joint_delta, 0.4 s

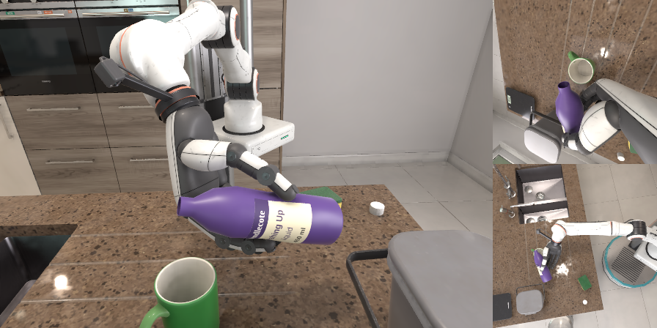R joints 56 49 49 18 76 68, 678 -576 1079, 94 26 -23, -16 -27 -95, 54, tips 22 26 177, 30 99 178, 6 102 178, -18 94 173, -39 97 155. Torso joints 495. Camera 878 -822 1310, -63 64 -44, 72 69 -2

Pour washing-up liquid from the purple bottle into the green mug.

R509513493535524488485t501519497i499488497m500493499r500500500l500500500
